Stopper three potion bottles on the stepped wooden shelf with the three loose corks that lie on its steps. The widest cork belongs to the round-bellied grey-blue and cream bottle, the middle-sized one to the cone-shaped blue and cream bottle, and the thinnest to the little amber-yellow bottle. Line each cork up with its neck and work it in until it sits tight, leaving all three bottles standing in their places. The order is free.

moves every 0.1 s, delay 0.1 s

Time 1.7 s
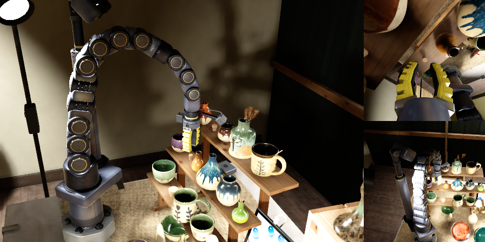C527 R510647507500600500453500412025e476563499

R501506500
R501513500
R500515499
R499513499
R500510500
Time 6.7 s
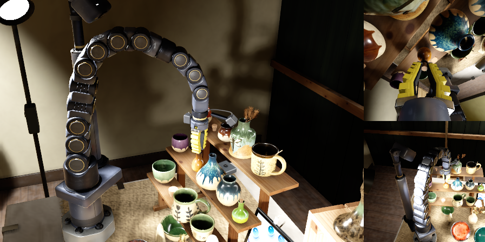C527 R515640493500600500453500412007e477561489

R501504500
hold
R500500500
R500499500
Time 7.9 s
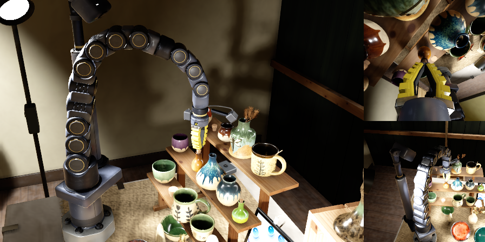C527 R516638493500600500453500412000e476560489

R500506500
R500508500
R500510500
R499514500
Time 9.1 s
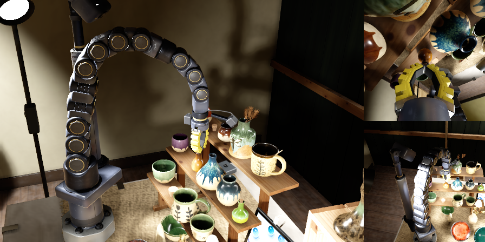C527 R516641493501600500453501412004e478561490

R499483499e494493494
R500475501500500500526e492490495
R503466506e491487502
R507460513e494486509
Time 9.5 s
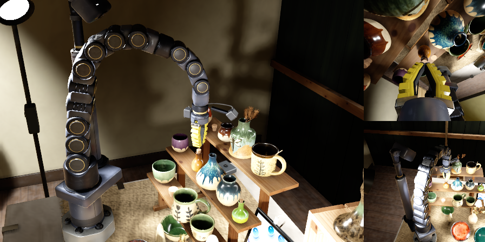C527 R515634493500600500453500412000e475558488

R513465526
R518477538
R520490545
R520500546
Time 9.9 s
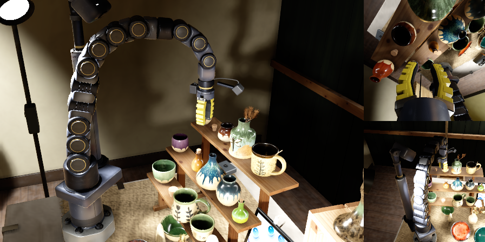C527 R521620503500600500453500412029e476555496

R518510538
R513518526
R506519513
R502516505
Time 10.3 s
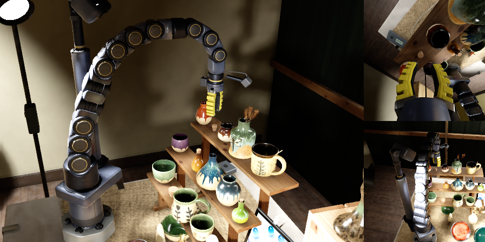C527 R528623520500600500453500412029e485560507

R501509501
hold
hold
hold
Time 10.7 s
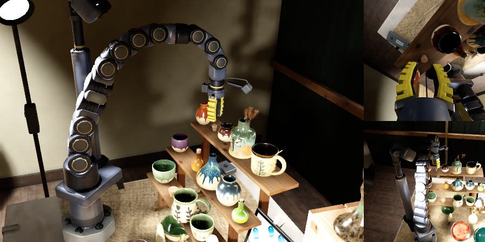C527 R529628521500600500453500412029e486562508

hold
R500507500
R500513500
R500515500
R500514500
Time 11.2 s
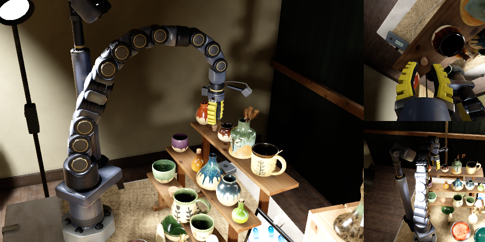C527 R529631521500600500453500412029e487563508

R499512500
R500508500
hold
R500501500
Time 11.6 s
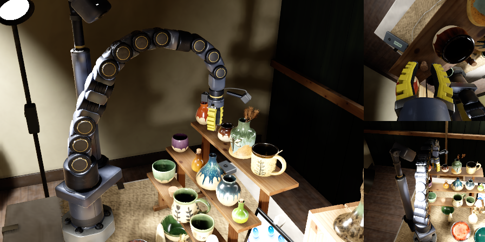C527 R529636521500600500453500412029e488565509

R500500500500500500481
hold
hold
hold
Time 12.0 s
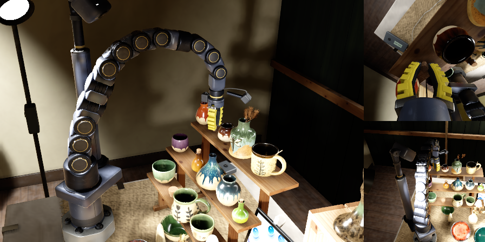C527 R529636521500600500453500412014e488565509

hold
hold
R500490500
R499479499
R496473493
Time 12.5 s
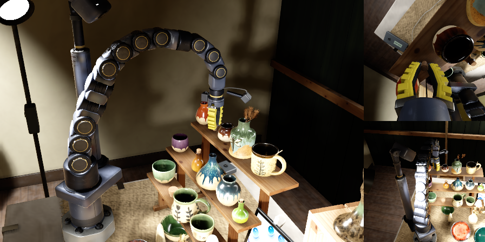C527 R529635521500600500453500412014e487564509

R491472484
R485480471
R479491459
R480497452
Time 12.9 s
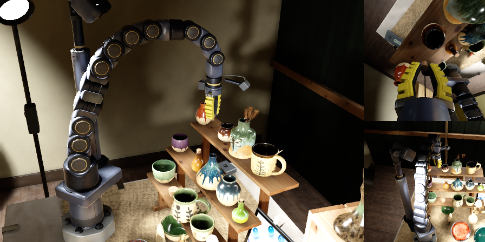C527 R525623514500600500453500412014e481558503

R487499449
R498500448
R507500449
R511502455
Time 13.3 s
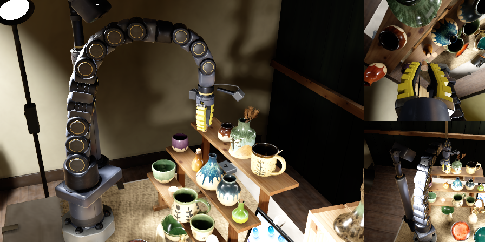C527 R519623492500600500453500412014e475555488

R512504464
R509507476500500500500
R504509487
R501506495
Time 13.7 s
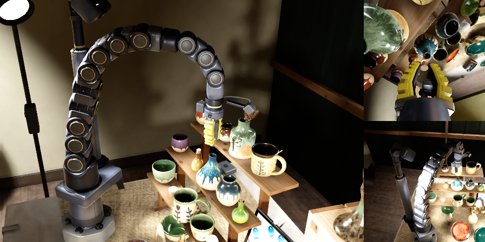C527 R524624476500600500453500411014e479557478

R500502499
hold
hold
R500504501
R500508501
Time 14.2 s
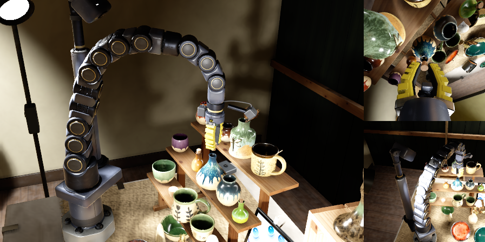C527 R524626474500600500453500411014e480558477

R500509500
R500508500
R500507500
R500507500
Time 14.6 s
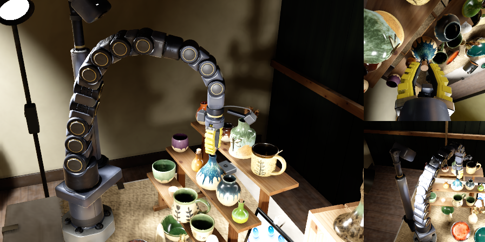C527 R524629475500600500453500411014e481559477

R500506500
R500505500
R500503500
hold
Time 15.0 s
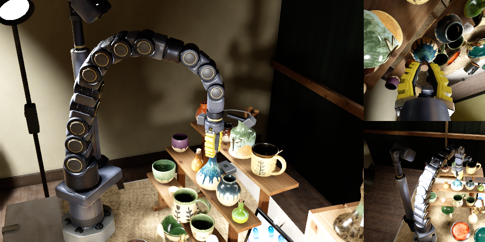C527 R524632475500600500453500412014e482560477

hold
R500501500500500500511
hold
hold
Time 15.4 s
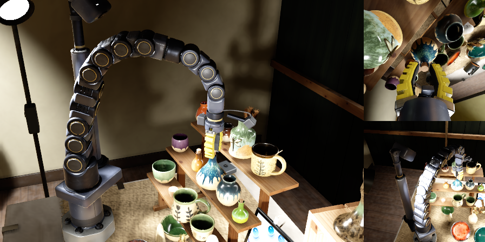C527 R524632475500600500453500412026e482560477

hold
R500497500
R500492500
R500490500500500500474
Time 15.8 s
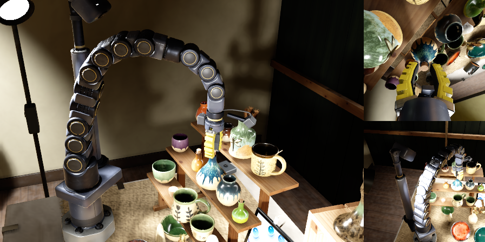C527 R524631475500600500453500412026e482560477

R500492500
hold
hold
R501501500
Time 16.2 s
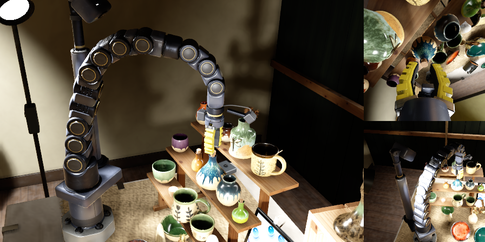C527 R524629475500600500453500412025e481559477

R501503500
R500505500
R500507500
R500509500
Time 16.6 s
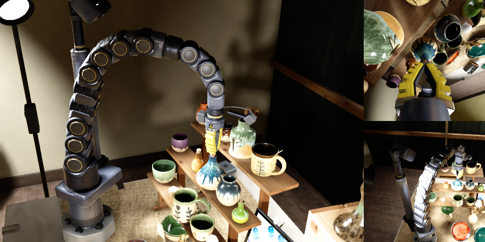C527 R524630475500600500453500412000e481559477

R499513500
R499517500e505508495
R499520500
R499522500
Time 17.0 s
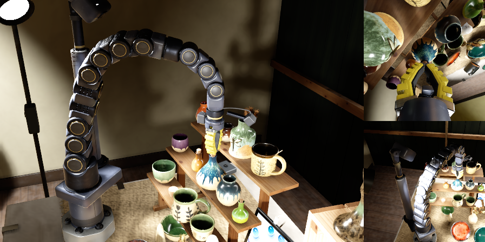C527 R524631475501600500453501412000e481560476

hold
hold
hold
R498506501
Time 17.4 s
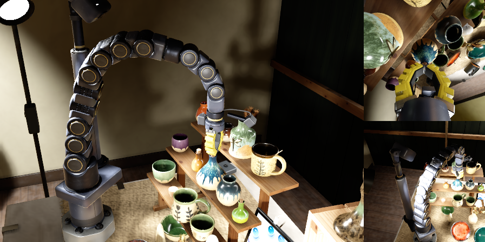C527 R525632475502600500453501412004e481560476

R497495501500499502500
R495488502500495501500
R491486504500490500535
R480492510500487500500
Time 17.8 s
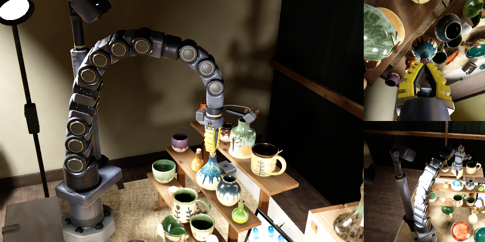C527 R524629475500600500456500410000e480559476

R468502515500487500500
R460512519500487500500
R457519520500487500500
R461529518500488501500
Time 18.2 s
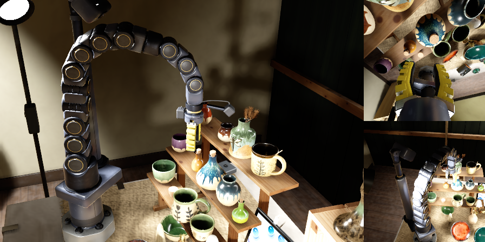C527 R511630481500600500475500403039e469556479

R469538515500488501500
R481547509500487500500
R491550504501487500500
R497546501501488500500
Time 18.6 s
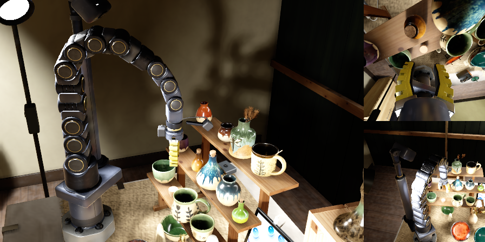C527 R498646488500600500494500400039e465561482

R499539500500487500500
R500527499500487500500
R499518500500489500500
R500509500500493500500
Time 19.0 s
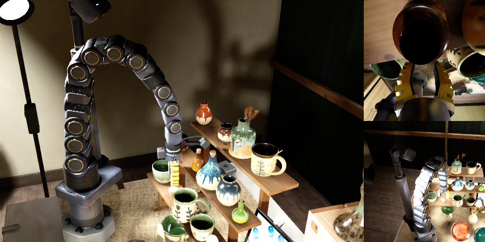C527 R497664488500600500515500401039e475570482

hold
hold
hold
R500506500
R500513500
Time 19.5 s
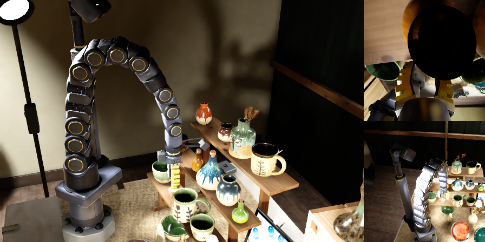C527 R497666488500600500519500402039e477572482

R500515500
R501514500
R501511500
R500508500
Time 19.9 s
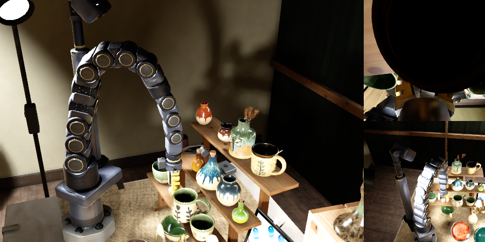C527 R497672488499600500519500402039e481576483

R500504500
hold
R500500500500500500483
hold
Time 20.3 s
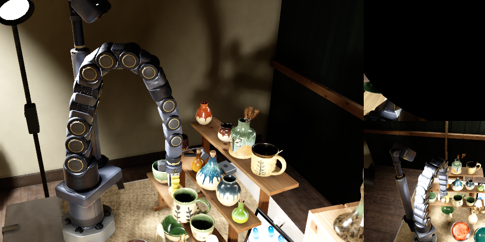C527 R497674488500600500519500402039e483578483

hold
hold
hold
R500500500500500500496
hold
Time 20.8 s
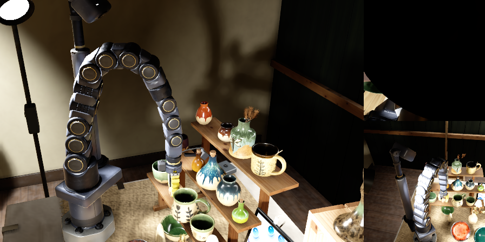C527 R497674488500600500519500402027e483578483

hold
R500490500
R501478500
R501465500
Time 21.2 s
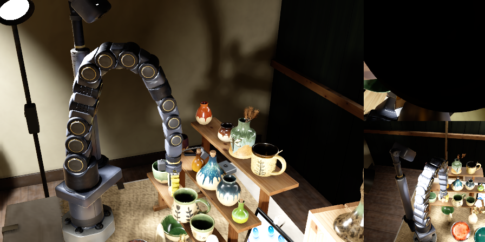C527 R497672488499600500519500402027e482576483

R500456500
R501450497
R504450494
R510453485e480481482
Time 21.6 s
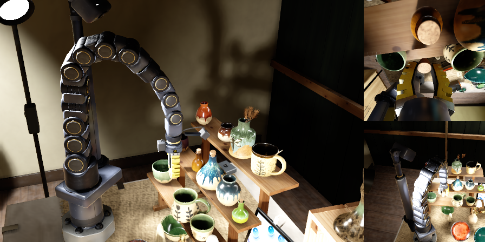C527 R497656488500600500519500402027e469565479

R515458477e490487478
R521466468
R526472463
R531478462
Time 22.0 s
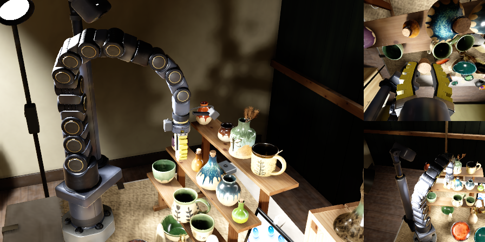C527 R503635478500600500520500402027e464559471

R534483465
R539488469
R542493474
R539497480
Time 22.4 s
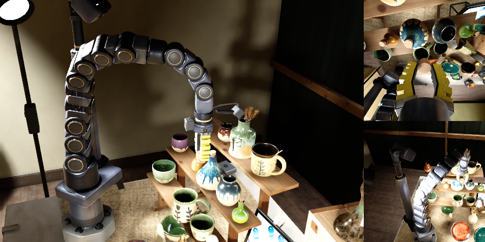C527 R518627462499600501520501402027e474560463

R533500485
R523505490
R512508495
R504506498
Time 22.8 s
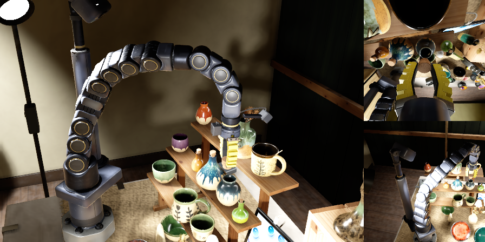C527 R533627455500600500520500402027e487565463

hold
hold
hold
R500504501
R500508502
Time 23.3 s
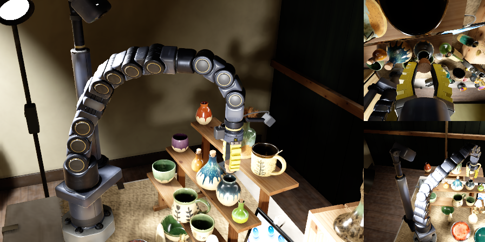C527 R534628454500600500520500402027e489566463

R500509502
R501508501
R501507500
R500507500
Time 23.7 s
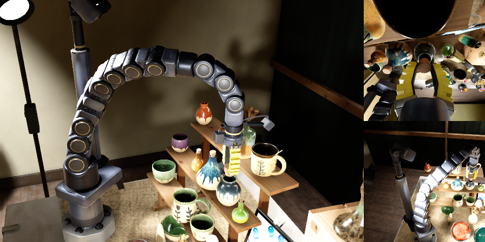C527 R534632455500600500520500402027e489567463

R500507500
R500506500
R500506500
R500506500
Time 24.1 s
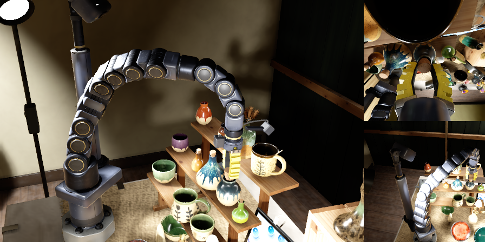C527 R534635455500600500520500402027e490568462

hold
hold
hold
R500500500500500500510
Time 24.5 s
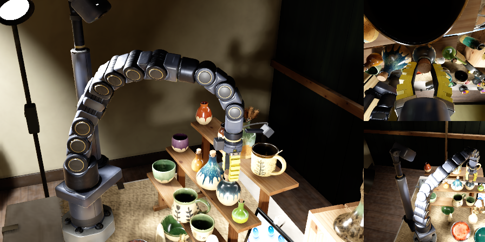C527 R534636455500600500519500402027e490569462

hold
hold
hold
R500497500
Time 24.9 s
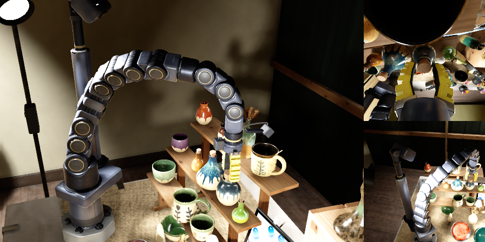C527 R534636455500600500519500402037e490569462

R500492500
R500490500500500500463
R500492500
R500496500
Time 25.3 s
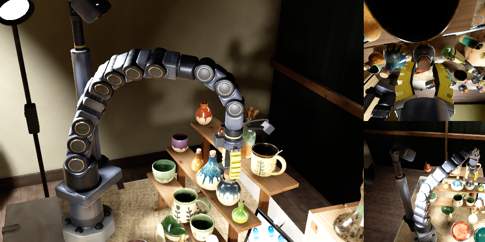C527 R534634455500600500520500402037e489568462

hold
R500501500
R500503500
R500505500
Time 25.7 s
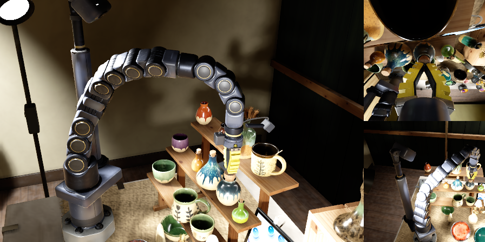C527 R534633455500600500520500402000e489568463

R499507500
R499508499
R499512500
R500516500
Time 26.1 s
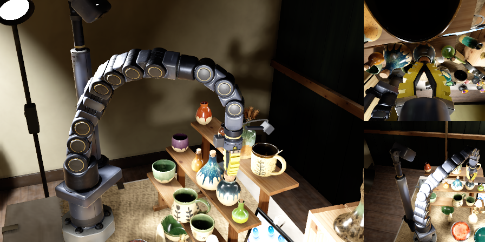C527 R534634455500600500519500402000e489568462

R500519500
R499521500
hold
hold
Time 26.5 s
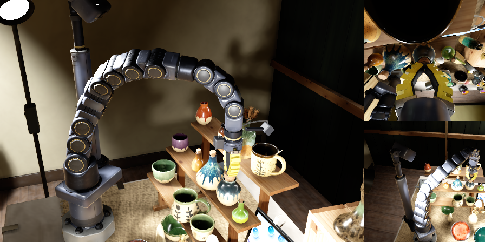C527 R534635455501600500519500402002e489568462

hold
hold
R499506500
R499494500
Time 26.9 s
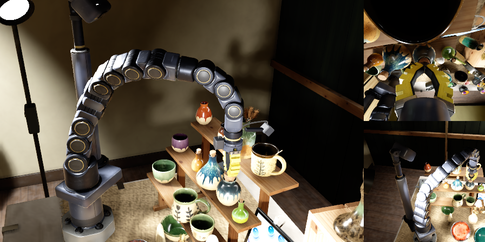C527 R534635455501600500519500402003e489569462

R499484500
R497476499500500500540
R489473494500500500540
R481473490500500500540
